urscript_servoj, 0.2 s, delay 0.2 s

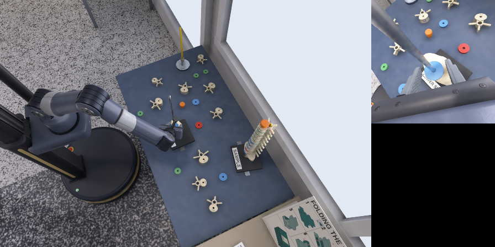R joints 37 65 62 47 68 -121, 587 -215 141, 34 59 -73, 86 -50 0, 53. Torso joints 535. Base. Camera 495 -739 1287, 12 41 -91, 94 -34 -3
servoj([0.6544, 1.1321, 1.0832, 0.8129, 1.1889, -2.1191])
rq_move(132)
set_torso([0.535])
set_base([0.000, 0.000, 0.0000])

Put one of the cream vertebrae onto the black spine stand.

servoj([0.7224, 1.0919, 1.0705, 0.8123, 1.1842, -2.0403])
rq_move(38)
